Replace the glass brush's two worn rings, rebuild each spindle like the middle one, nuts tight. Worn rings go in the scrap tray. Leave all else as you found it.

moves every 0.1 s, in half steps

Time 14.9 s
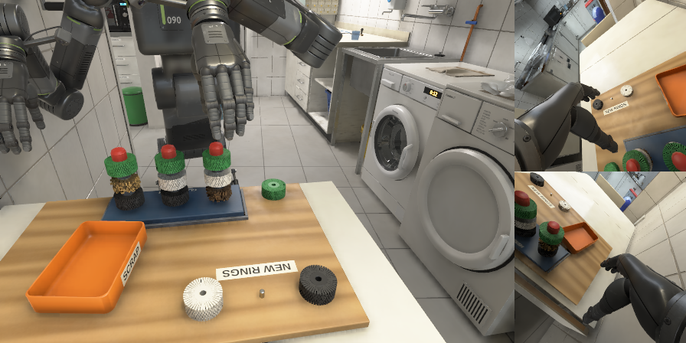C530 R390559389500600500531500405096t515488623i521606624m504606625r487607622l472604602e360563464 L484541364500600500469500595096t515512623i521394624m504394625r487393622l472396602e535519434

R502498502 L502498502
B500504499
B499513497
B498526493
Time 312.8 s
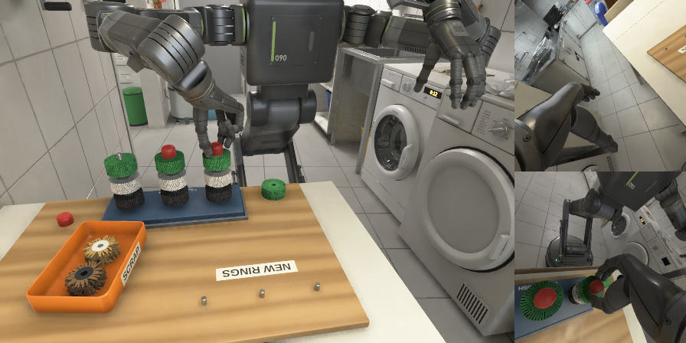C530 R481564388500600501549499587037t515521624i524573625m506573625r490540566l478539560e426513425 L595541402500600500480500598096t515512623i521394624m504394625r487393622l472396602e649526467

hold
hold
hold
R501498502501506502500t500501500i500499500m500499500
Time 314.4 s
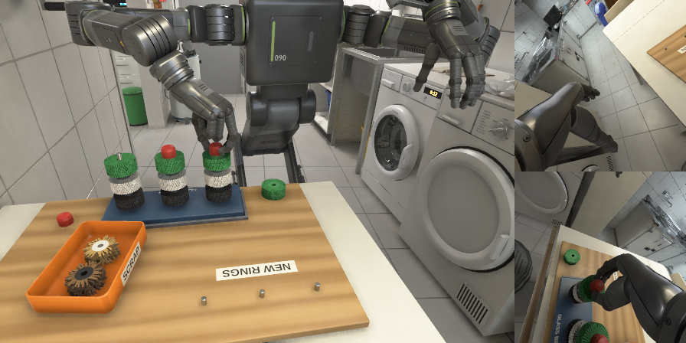C530 R481565388500600500593500464020t514530624i524565625m507564625r490540560l479540554e404512448 L595541402500600500480500598096t515512623i521394624m504394625r487393622l472396602e649526467

R501496502498584501500m499488495r500501497l500501498
R501496502498584501500
R501496502500582500500
R501496502500582500500t505524491r500501499l500501498
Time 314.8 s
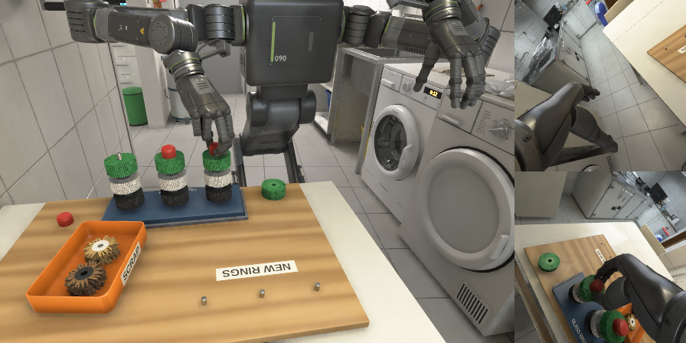C530 R481565389499600500557501418020t513530623i524565625m507565625r490541557l479541552e402511452 L595541402500600500480500598096t515512623i521394624m504394625r487393622l472396602e649526467

R503496501500586500500
R502496499497582499500
R500496500497570499500t506524492r499501499
R500496500500562500500
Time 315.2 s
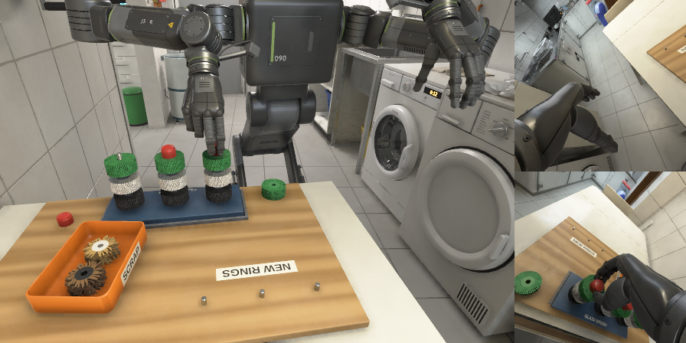C530 R481565389500600500506500400019t512530623i524564625m506564624r490542556l478541551e405510446 L595541402500600500480500598096t515512623i521394624m504394625r487393622l472396602e649526467

R502496499501558502500
R502496499500552500500t509524491r500501499
R500496500500538500500e528488470
R498496501500526500500t511525491
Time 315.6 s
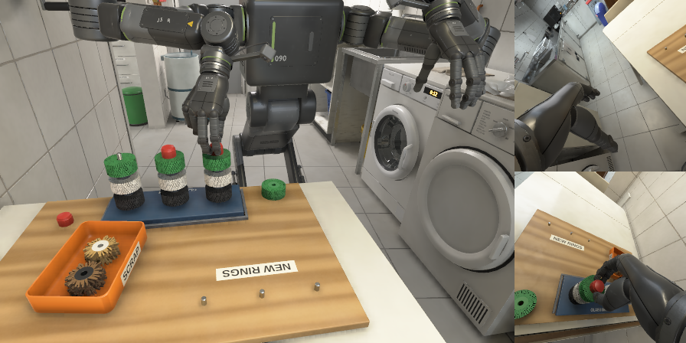C530 R481565388500600500475500403019t511529623i524563625m507564624r490543556l478541551e412509438 L595541402500600500480500598096t515512623i521394624m504394625r487393622l472396602e649526467

R498496501501522502500
R498498501501520502500
R498498501500520500500
R499496503500526500500t511526491
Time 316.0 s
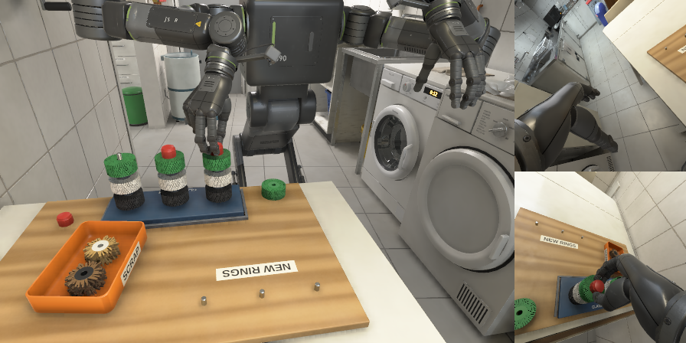C530 R481564388500600499461499408019t512529624i524563625m507564624r490543556l478541551e415508435 L595541402500600500480500598096t515512623i521394624m504394625r487393622l472396602e649526467

R498498501500540500500
R500498500500546500500
R499498503500536500500
R499498503500526500500t512526490
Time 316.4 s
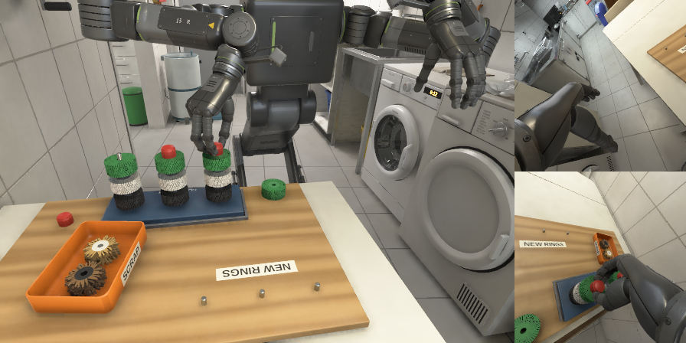C530 R481565388500600499438499421019t512529624i524562625m507564625r490543556l478541551e421508429 L595541402500600500480500598096t515512623i521394624m504394625r487393622l472396602e649526467

R499498503500522500500e517490488
R499498503500496500500e497500503 Le500500500
hold
hold
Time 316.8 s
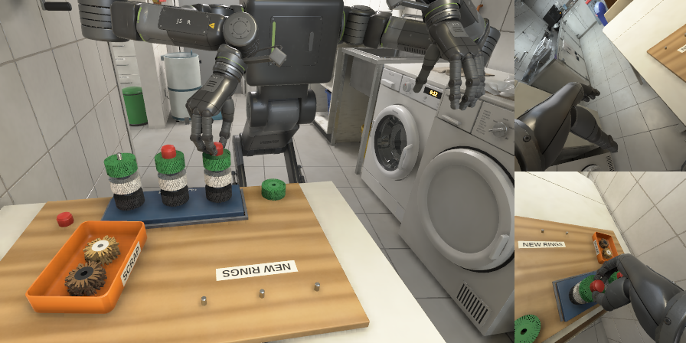C530 R481565389500600499439499421019t514530624i524563625m507564625r490543556l478541551e421508429 L595541403500600500480500598096t515512623i521394624m504394625r487393622l472396602e649526467

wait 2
R498496501t509520494i498492498m499491497
Rt503507498i499497499m500497499
R498492501t500499500i500501500m500501500
R499488503t500499500i500501500m500501500
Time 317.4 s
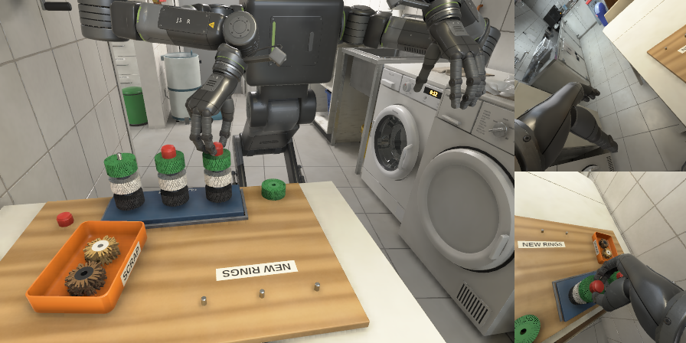C530 R481564388500600499438499421023t513527624i524564625m507565625r490543556l478541551e421508429 L595541402500600500480500598096t515512623i521394624m504394625r487393622l472396602e649526467

R499468503t501499500i500502500m500502500
R494450502500498500500t501499500i500502500m500503500
R463456496500488500500t501495500i500506500m500506500r500499501l500499501
R424472488500476500500t501491500i500509500m500509500r500499502l501497503
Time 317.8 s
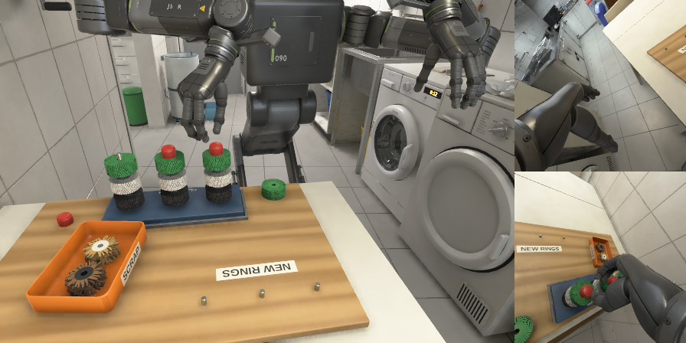C530 R476556387500600499443499418030t514524624i524569625m507570625r490542556l478541551e418506432 L595541402500600500480500598096t515512623i521394624m504394625r487393622l472396602e649526467

R397490482500466500500i500508500r500500505l501498505
R388500481500462500500r500499504
R385506480500462500500r500499507
R388506481500462500500i499501500l500501503
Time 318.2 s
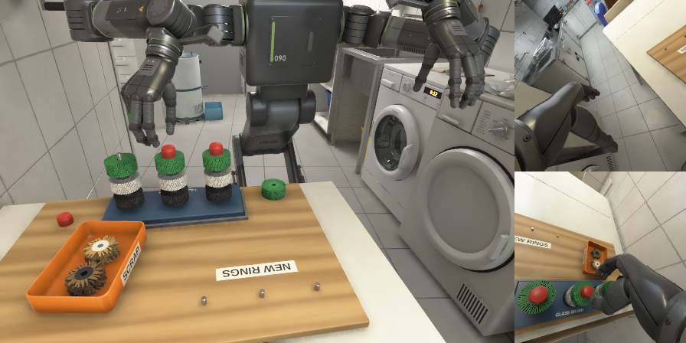C530 R453557383500600500466500406043t515518624i524575625m507576625r490541563l479539556e401511454 L595541402500600500480500598096t515512623i521394624m504394625r487393622l472396602e649526467

R390506480498462501500r500499504l500500503
R388506481498460501500l500500503
R390506480498460501500
R392510479501460502500
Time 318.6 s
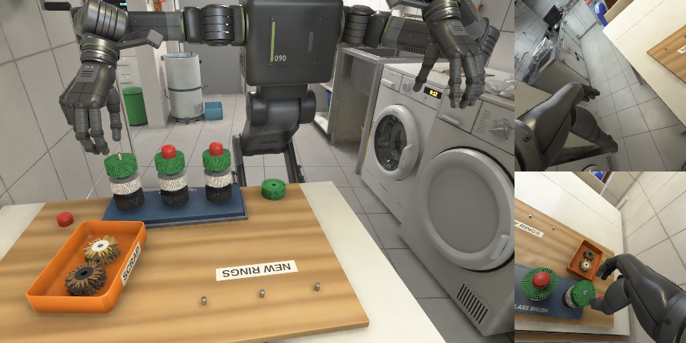C530 R429558378501600500494500400043t515518624i523575625m507576625r490540566l478539559e394516471 L595541402500600500480500598096t515512623i521394624m504394625r487393622l472396602e649526467

R397520482501452502500
R404530484500444500500
R415548484498460501500
R427566484
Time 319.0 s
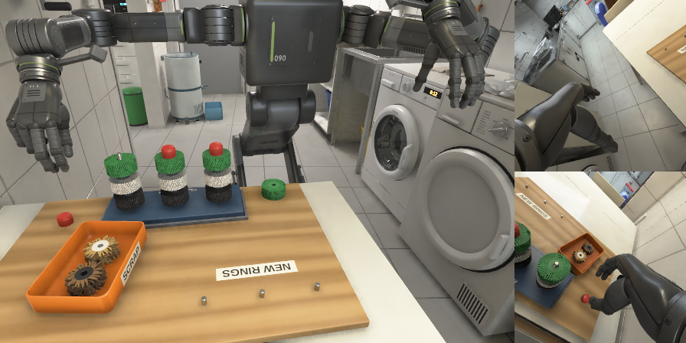C530 R409567374501600500524500403043t515518624i523575625m507576625r490540566l478539559e393517475 L595541402500600500480500598096t515512623i521394624m504394625r487393622l472396602e649526467

R448584490499496503500
R467592496
R483580499
R494560500
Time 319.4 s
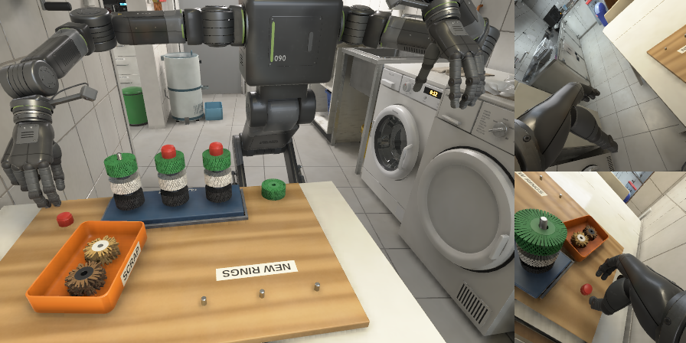C530 R402585373500600500525500403043t515518624i523575625m507576625r490540566l478539559e394517472 L595541402500600500480500598096t515512623i521394624m504394625r487393622l472396602e650526467

R500532500
hold
hold
hold
hold
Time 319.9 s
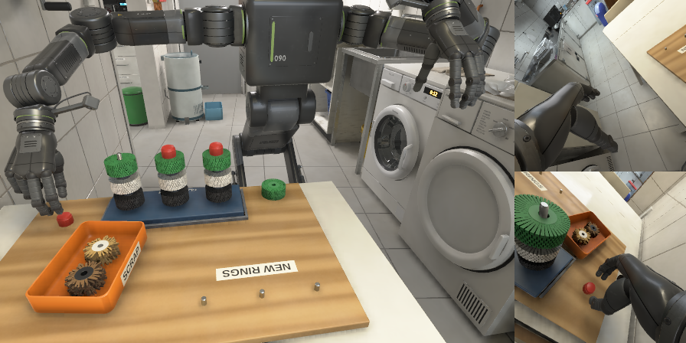C530 R402588373500600500525500403043t515518624i523575625m507576625r490540566l478539559e394518470 L595541402500600500480500598096t515512623i521394624m504394625r487393622l472396602e650526467

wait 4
R503496503
hold
R503496501
hold
hold
R501520497t500501500i500499500m500499500
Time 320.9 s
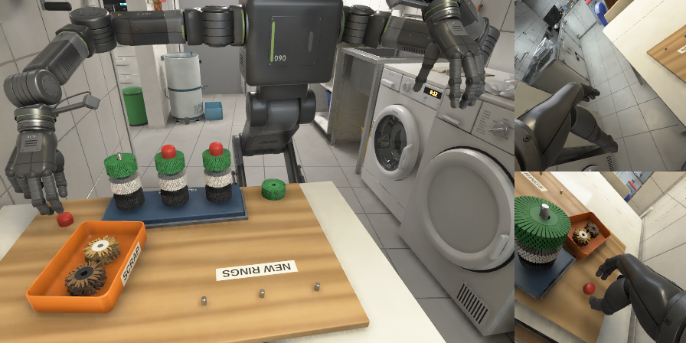C530 R403588373500600500525500403043t515518624i523575625m507576625r490540566l478539559e394518471 L595541402500600500480500598096t515512623i521394624m504394625r487393622l472396602e649526467

R501542496t501503500
R501546497t501512499i500495500m500495499r500501498l501500499
R502534499t500502500i500499500m500499500r500500501l501500500
R503516501t501510498i500494499m500494499r500500499l500500499
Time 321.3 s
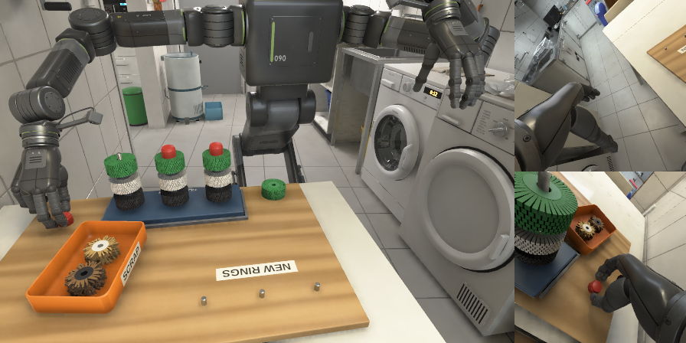C530 R403596372500600500525500403034t515524624i523573625m507573625r490540565l479539559e395519467 L595541402500600500480500598096t515512623i521394624m504394625r487393622l472396602e649526467

R501504502t500495501i500502500m500501501r500500501l500500501
hold
Rt499493501
Rt499502500i500498500m500497500
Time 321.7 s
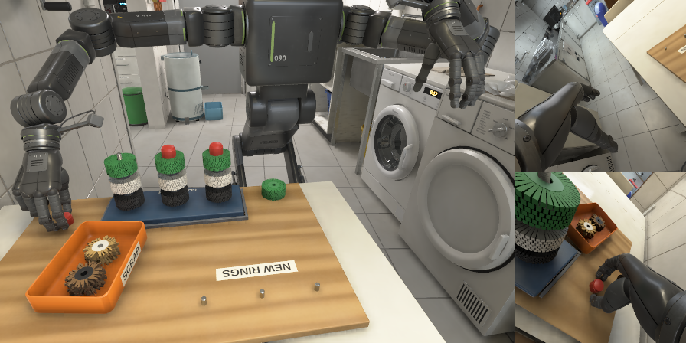C530 R403597372500600500525500403038t515521624i523574625m507573625r490540566l479539559e395519467 L595541402500600500480500598096t515512623i521394624m504394625r487393622l472396602e649526467

Rt500509500i500492500m500491500
Rt500512500i500489500m500488500
Rt500510500i500489500m500495500
Rt500499500i500499500
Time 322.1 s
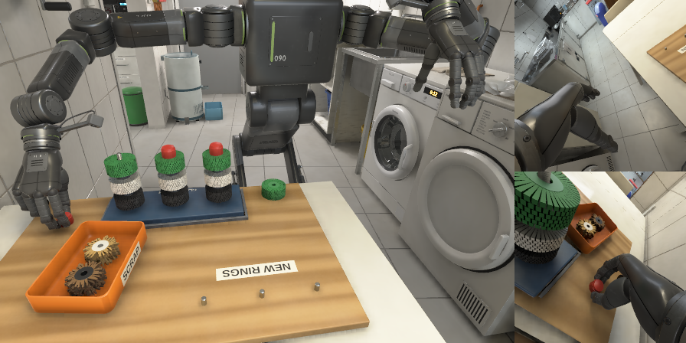C530 R403597372500600500525500403022t515528625i524565626m507565626r490540566l479539560e395519467 L595541402500600500480500598096t515512623i521394624m504394625r487393622l472396602e649526467

Rt501505498i500500499m500497498
Rt502511497i499498499m499494498r500500497l500500497
Rt502516495i499495498m499493497l501500497
Rt501514496i499494498r500500497
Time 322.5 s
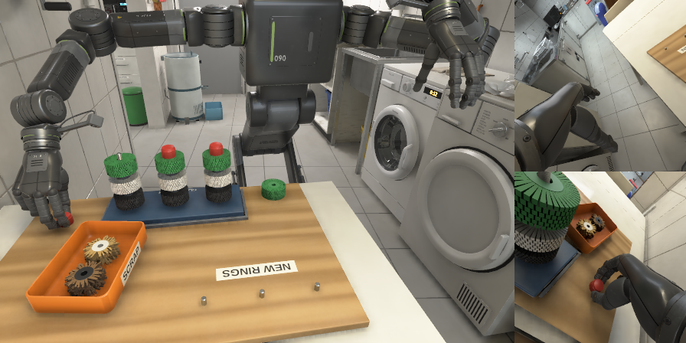C530 R403597372500600500525500403021t516529624i524566625m506564625r490540564l479539558e395519467 L595541402500600500480500598096t515512623i521394624m504394625r487393622l472396602e649526467

Ri499492498m500492497r500500497l501501498
Rl500500498
Rr500500497l500500498
Ri499493498r500500497l500500498
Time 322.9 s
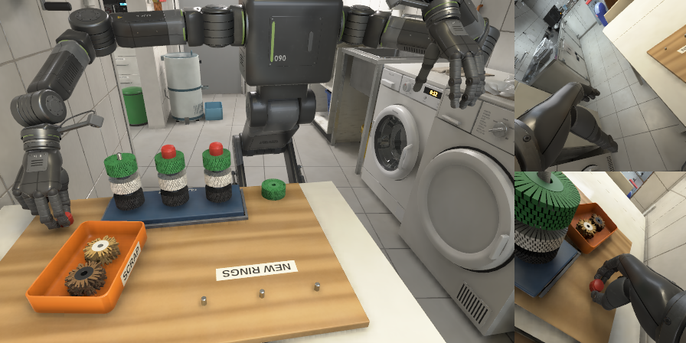C530 R403597372500600500525500403020t516530624i524565625m506564625r490540561l479540555e395519467 L595541402500600500480500598096t515512623i521394624m504394625r487393622l472396602e649526467

R503492501
R503474503t500513496r500501497l500501498
R503450503
R510424505
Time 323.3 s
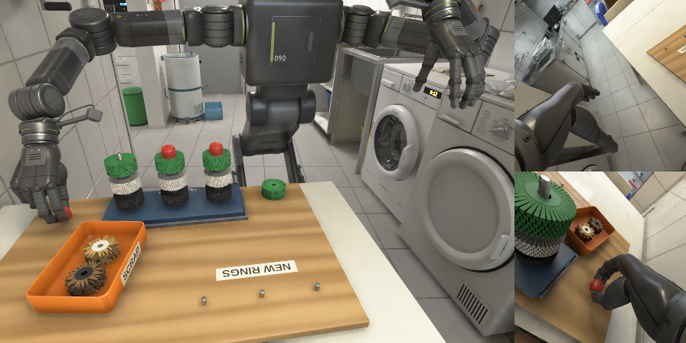C530 R403593372500600500525500403020t515529624i524565625m506564625r490541557l479541552e395518469 L595541402500600500480500598096t515512623i521394624m504394625r487393622l472396602e649526467

R522410508500496500500m500493498r499501499l500501499
R528416509500478500500
R530430509500456500500
R528448509500436500500r500502499
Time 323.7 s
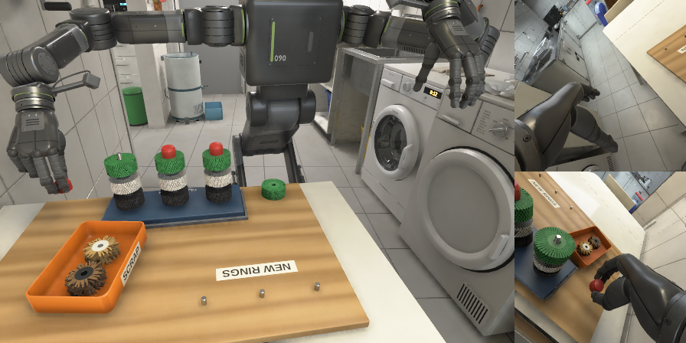C530 R408576374500600500540500408020t515529624i524565625m506564625r490542557l478542552e394517472 L595541403500600500480500598096t515512623i521394624m504394625r487393622l472396602e650526467

R528458508500420500500
R530462509502412499500
R535460509500410500500
R542458511500410500500e526486432
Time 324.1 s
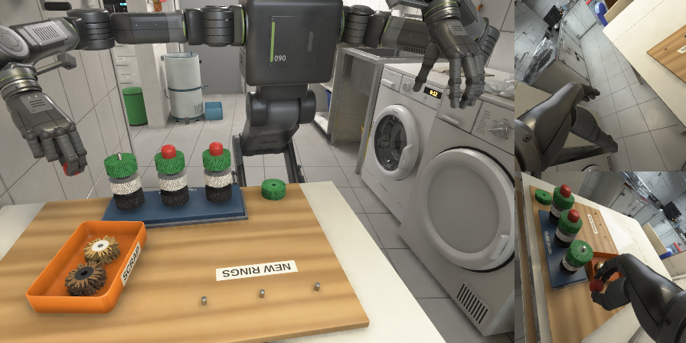C530 R414568376500600500585500447020t515529624i524565625m506564625r490543556l478542551e397516462 L595541402500600500480500598096t515512623i521394624m504394625r487393622l472396602e649526467

R544458513500410500500e533484430
R544454513500410500500
R545458514501412502500
R545458514501412502500
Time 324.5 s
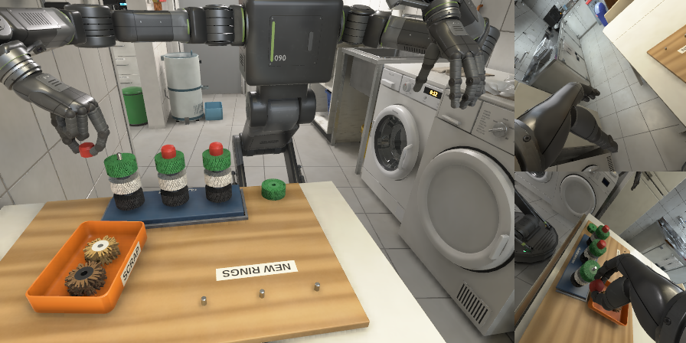C530 R423559378500600499600500510020t515529624i524565625m506564625r490543556l478542551e404514448 L595541402500600500480500598096t515512623i521394624m504394625r487393622l472396602e649526467

R545458514501412502500
R535466511501426502500
R528474509501440502500e533478461
R522480509503446501500e532458470
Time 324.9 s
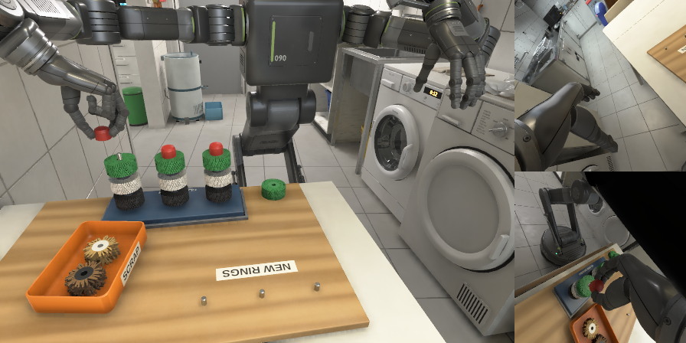C530 R430552380500600499580500560020t515529624i524565625m506564625r490543556l478542551e412510438 L595541402500600500480500598096t515512623i521394624m504394625r487393622l472396602e649526467

R520488508501458502500e524460477
R517502507500474500500e513482489
R513510506500488500500
hold
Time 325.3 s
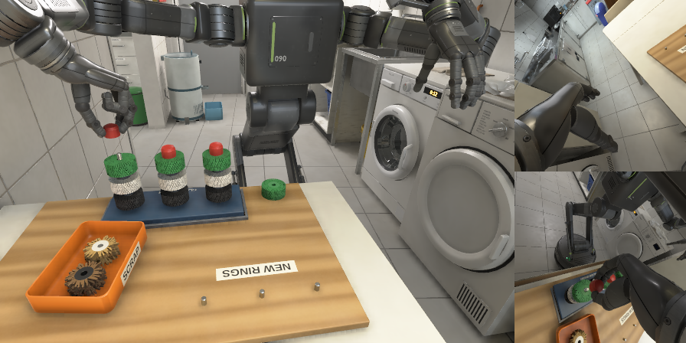C530 R434552381500600500565500576020t515529624i524565625m506564625r490543556l478542551e415505435 L595541402500600500480500598096t515512623i521394624m504394625r487393622l472396602e649526467

hold
R501496502500500500500
hold
hold
hold
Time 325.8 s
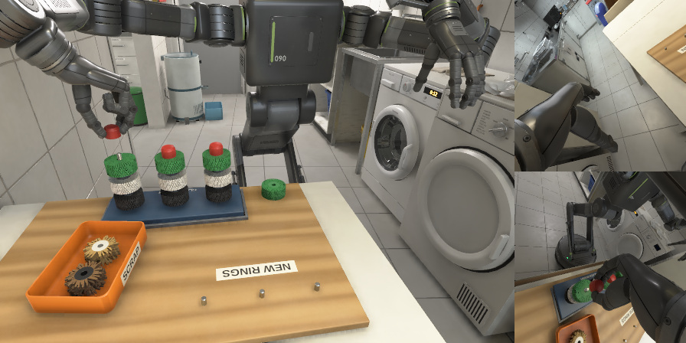C530 R434552381500600500564500577020t515529624i524565625m506564625r490543556l478542551e415505435 L595541402500600500480500598096t515512623i521394624m504394625r487393622l472396602e649526467

R503516503
R503534503
R501538504
R501532504
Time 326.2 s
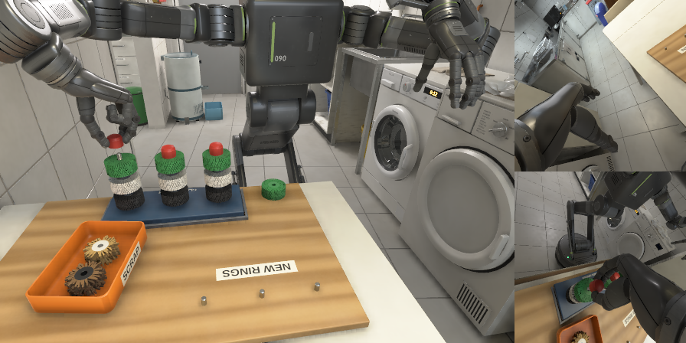C530 R434558381500600500564500577020t515529624i524565625m506564625r490543556l478542551e415508435 L595541402500600500480500598096t515512623i521394624m504394625r487393622l472396602e649526467

R503524503
R503514503
hold
R501500502
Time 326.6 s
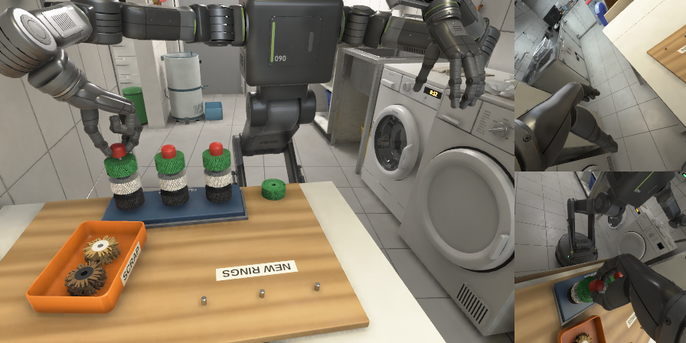C530 R434562381500600500564500577020t515529624i524565625m506564625r490543556l478542551e414509435 L595541402500600500480500598096t515512623i521394624m504394625r487393622l472396602e649526467

hold
hold
R501500502
R501504502
hold
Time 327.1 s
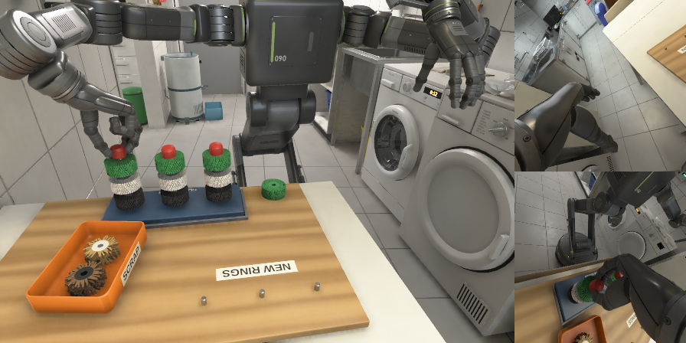C530 R434563381500600500564500577020t515529624i524565625m506564626r490543556l478542551e415510435 L595541402500600500480500598096t515512623i521394624m504394625r487393622l472396602e649526467

hold
hold
hold
R501498502500546500500
R501498502501594502500t501514496i499493498m500492496e449502562
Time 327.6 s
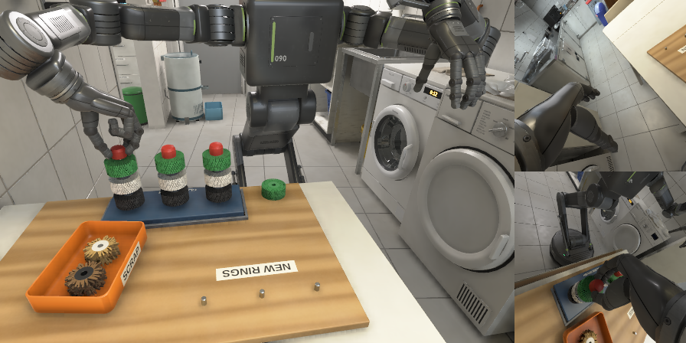C530 R434563381500600500579500561020t515529624i524565625m506564626r490543556l478542551e413510437 L595541402500600500480500598096t515512623i521394624m504394625r487393622l472396602e649526467

R501498504500616500500
R501498504500616500500
R501498502497616499500
R501498504497616499500
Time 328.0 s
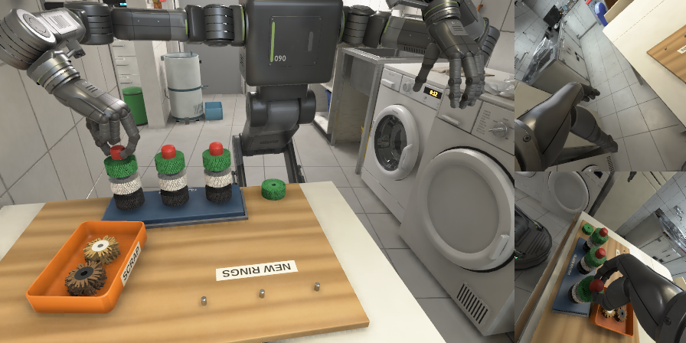C530 R434563381499600500598501482020t514529624i524565625m507564625r490543556l478542551e400512455 L595541402500600500480500598096t515512623i521394624m504394625r487393622l472396602e649526467

R503496503497608499500
R503498501500602500500
R503498501500596500500
R503498501497590499500
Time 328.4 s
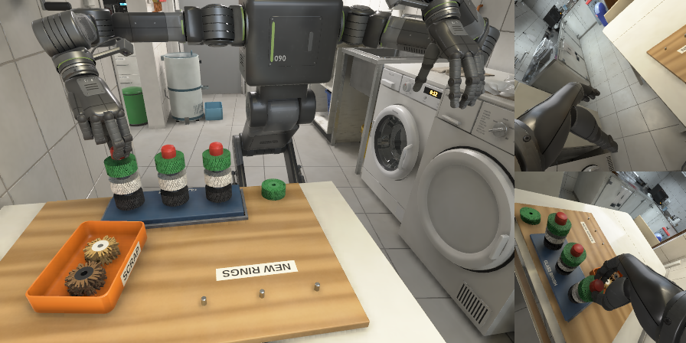C530 R434563382499600501567501426020t514529624i524565625m507564625r490543556l478542551e394516471 L595541402500600500480500598096t515512623i521394624m504394625r487393622l472396602e649526467

R503498501497586499500t503515496m499492498
R503498501500586500500
R504498501502586499500
R504498501500588500500
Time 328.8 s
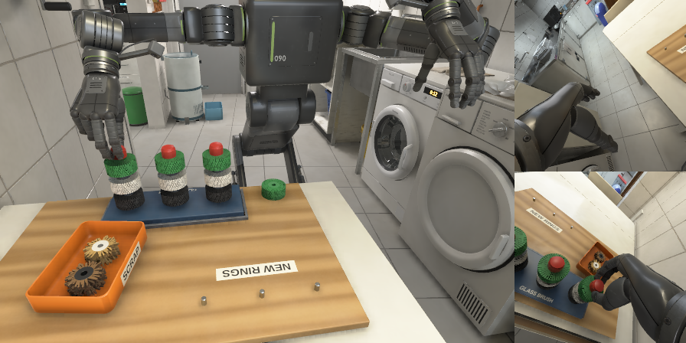C530 R434563382500600500503500400020t514529624i524565625m506563625r490543556l478542551e393517475 L595541402500600500480500598096t515512623i521394624m504394625r487393622l472396602e649526467

R504498501500594500500
R503498501500600500500e518484435
R502498499502608499500e526474415
R502498499503614501500
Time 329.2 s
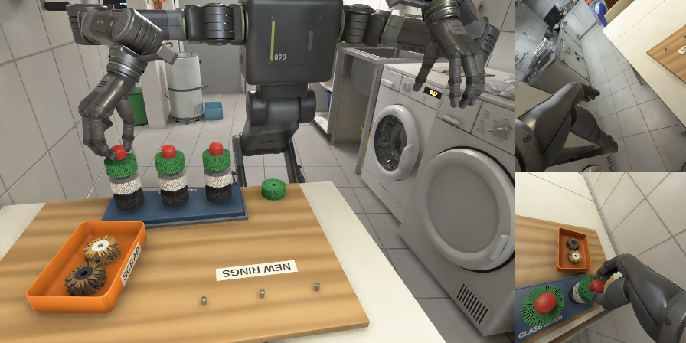C530 R434563382501600500444500417020t514529624i524565625m506563625r490543556l478542551e396514463 L595541402500600500480500598096t515512623i521394624m504394625r487393622l472396602e649526467

R502498499501618502500e549468395
R502498499501616502500
R502496499503616501500
R503498501504614501500e560480421
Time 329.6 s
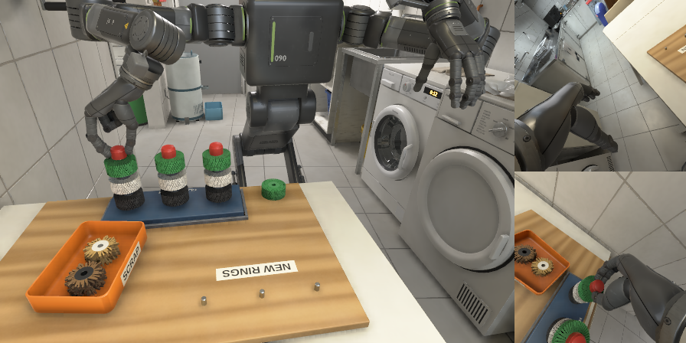C530 R434564382501600499400501497020t514529624i524564625m506563625r490543556l478542551e407509444 L595541402500600500480500598096t515512623i521394624m504394625r487393622l472396602e649526467

R503498501503576501500
R501496502503532501500e520484478
Rt504515496
hold
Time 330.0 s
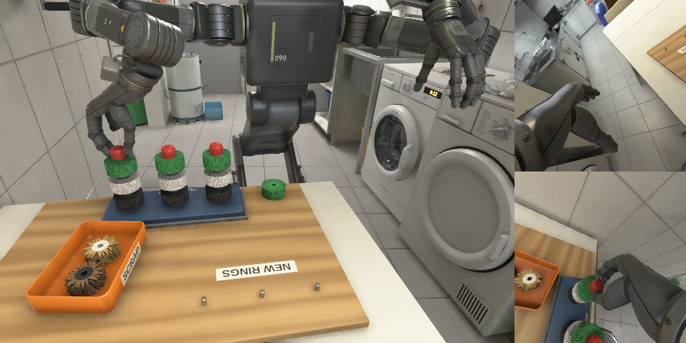C530 R434563382500600500402500521020t514529624i524564625m506563626r490543556l478542551e412506438 L595541402500600500480500598096t515512623i521394624m504394625r487393622l472396602e649526467

Rt503513497i499495499m500494497
R500498500500494500500t501505499i500498500m500498499
R500498500500484500500t499500500i500501500m500501500e494490506
R501496502500448500500t500499500m500501500
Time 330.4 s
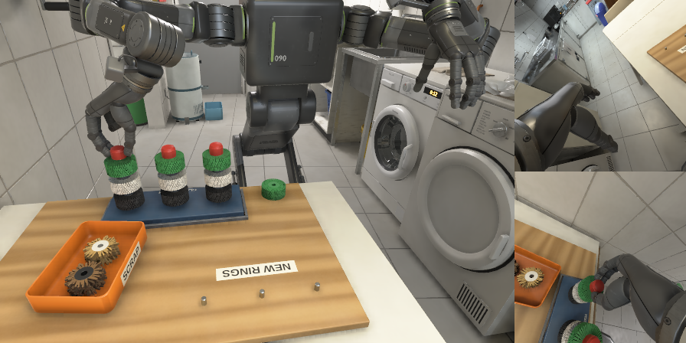C530 R434563382500600500401500511023t514528624i524566625m506565626r490543556l478542551e412506439 L595541402500600500480500598096t515512623i521394624m504394625r487393622l472396602e649526467

R501498502500406500500t500498500i500502500m500502500e455498561
R499498504500382500500t500498500i500502500m500502500
R499498504500376500500t500495500i500505500m500505500r500499501l500500501
R501498504500378500500t500494500i500506500m500508500r500498503
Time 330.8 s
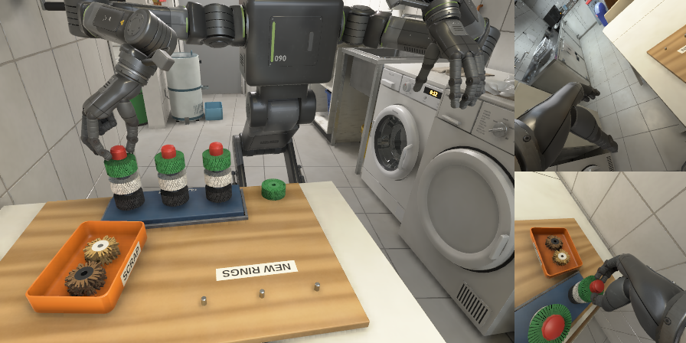C530 R434564382500600501425500434030t514524624i524569625m506569626r490543557l478542552e401508454 L595541402500600500480500598096t515512623i521394624m504394625r487393622l472396602e649526467

R501496502500382500500m500506500r500497505l501498505
R501496502498390501500r500498506l500499503
R501496502497400499500l500499502
R501498502499406498500l501498503
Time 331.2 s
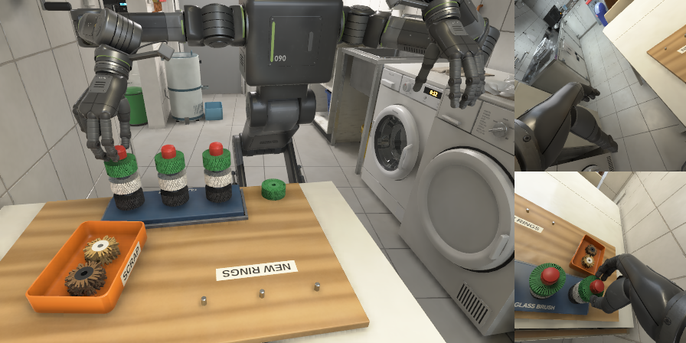C530 R434563382499600500493500400038t514520624i524573625m506574626r490540563l478540555e394517472 L595541402500600500480500598096t515512623i521394624m504394625r487393622l472396602e649526467

R501498502499408498500t501500500r500500502
R501498502499410498500r500500502
R500496500500412500500r500500502l500500501
R500496500500412500500r500500502l500501501
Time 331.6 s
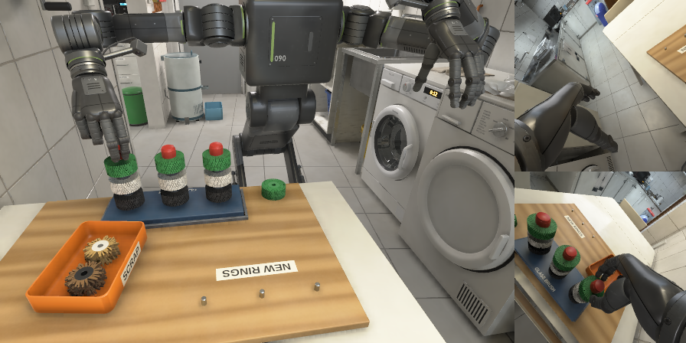C530 R434563382500600500555501416038t515520624i524573625m506574626r490540565l479538558e393517474 L595541402500600500480500598096t515512623i521394624m504394625r487393622l472396602e649526467

R501496502500412500500
R503498501500406500500l500501501
R503498501500400500500e524470427
R503498501500392500500
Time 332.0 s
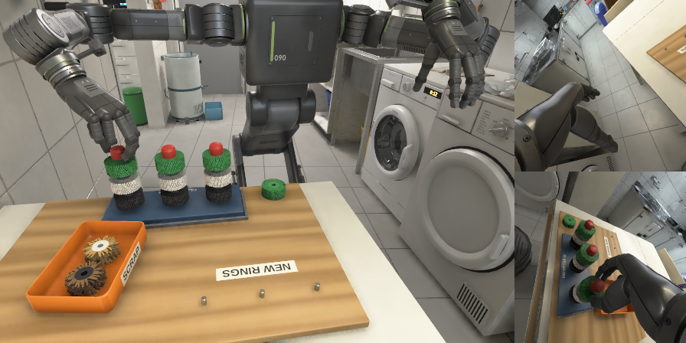C530 R434563382499600501596501471038t515520624i524573625m506574626r490540566l479539559e396513463 L595541402500600500480500598096t515512623i521394624m504394625r487393622l472396602e649526467

R503496501500384500500e546468400
R503498501500380500500
R503494501498376501500e567478404
R503496503500394500500
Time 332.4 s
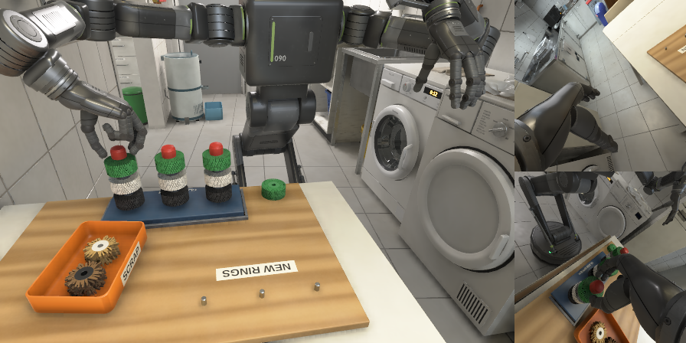C530 R434563382500600499584500554038t515520624i524573625m506574626r490540566l479539559e408508443 L595541402500600500480500598096t515512623i521394624m504394625r487393622l472396602e649526467

R501496504500440500500
hold
R499498503501498502500
hold
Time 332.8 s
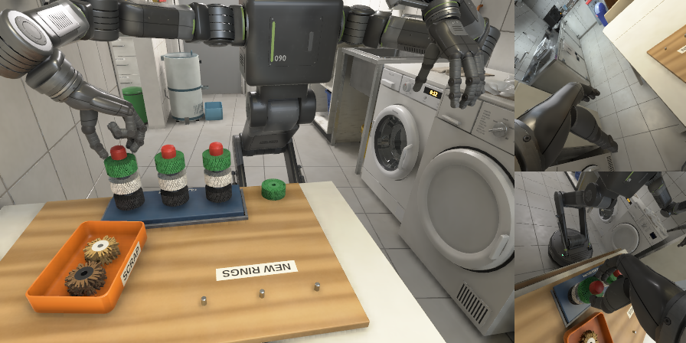C530 R434563382500600500574500567038t515520624i524573625m506574626r490540566l479539559e412507437 L595541403500600500480500598096t515512623i521394624m504394625r487393622l472396602e649526467

hold
hold
R501498504500504500500t500502500i500499500m500497499
R501498504500508500500t500507500i500494500m500492499
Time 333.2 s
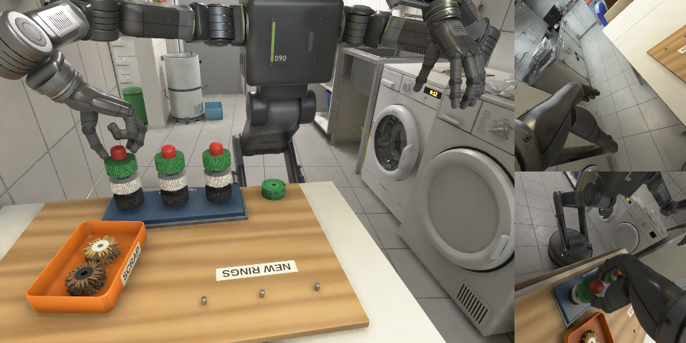C530 R434563382500600500575500566036t515521624i524572625m506572625r490540566l479539559e412507437 L595541402500600500480500598096t515512623i521394624m504394625r487393622l472396602e649526467

R501498502498512501500t500512500i500489500m500488500
R501498502498516501500t500511500i500489500m500490500
R501496502500524500500t500503499i499500500m500500499r500500499
R501498502500538500500t501508497i499500499m500499498r500500497l500500498
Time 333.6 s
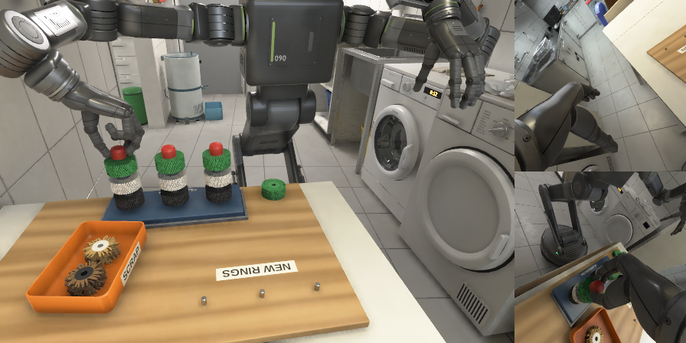C530 R434563382500600500584500554023t515527625i524565625m506566625r490540566l479539559e410508440 L595541402500600500480500598096t515512623i521394624m504394625r487393622l472396602e649526467

R501498502500570500500t502514495i499498498m500495497l501500497e460504551
R501496504500600500500i499496498r500500497
R502496506500614500500t502513497i499493499m500493498r500500497l501501497
R504496505498618501500i499493499r500500497
